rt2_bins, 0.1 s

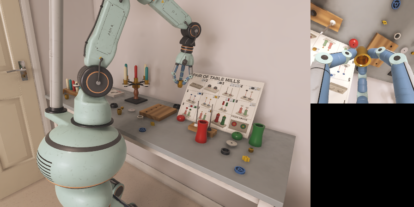R 389 -138 260, -2 13 -99, 0 99 13, 22, tips 0 -20 145, 17 10 145, -16 10 145. Base. Camera -444 -636 475, 74 59 -33, 63 -78 3

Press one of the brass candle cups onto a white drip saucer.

0 128 128 128 128 128 128 206 128 128 128 128 128 128 128 128 128 126 141 128
